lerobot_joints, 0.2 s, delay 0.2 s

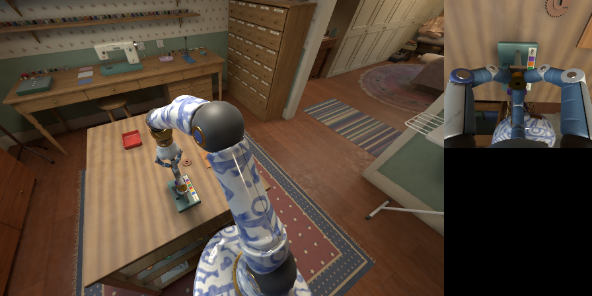R joints -18 31 9 91 -6 59 133, 512 206 135, 0 0 -100, -25 -97 0, 21, tips 0 -19 131, 16 9 132, -16 10 131. Torso joints 510. Base. Camera 18 129 719, 67 -19 -72, -28 -96 0
{"j1.pos": -17.6, "j2.pos": 30.9, "j3.pos": 9.5, "j4.pos": 90.9, "j5.pos": -5.7, "j6.pos": 58.8, "j7.pos": 133.4, "grip.pos": 15, "thumb_x.pos": 0.0, "thumb_y.pos": -18.6, "thumb_z.pos": 131.2, "index_x.pos": 15.8, "index_y.pos": 8.9, "index_z.pos": 131.7, "middle_x.pos": -16.0, "middle_y.pos": 9.7, "middle_z.pos": 131.4, "t1.pos": 509.6, "forward.pos": 0.0, "left.pos": 0.0, "turn_left.pos": 0.0}

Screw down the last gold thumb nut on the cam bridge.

{"j1.pos": -22.4, "j2.pos": 30.8, "j3.pos": 2.9, "j4.pos": 90.9, "j5.pos": -1.9, "j6.pos": 58.9, "j7.pos": 167.7, "grip.pos": 17, "thumb_x.pos": 0.0, "thumb_y.pos": -20.9, "thumb_z.pos": 131.7, "index_x.pos": 16.8, "index_y.pos": 9.0, "index_z.pos": 131.7, "middle_x.pos": -16.6, "middle_y.pos": 10.5, "middle_z.pos": 131.5, "t1.pos": 510.0, "forward.pos": -0.1, "left.pos": 0.1, "turn_left.pos": 0.0}
